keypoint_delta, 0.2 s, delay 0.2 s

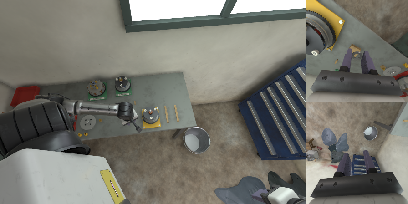R 329 470 -108, 0 100 1, -44 -1 90, 35. L -140 791 236, 0 100 0, -87 0 -50, 27. Base. Head 54 65. Camera 899, 0 91 42, 100 0 0

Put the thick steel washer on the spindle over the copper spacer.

R500500500 L570454537509500494491500503 B500500500
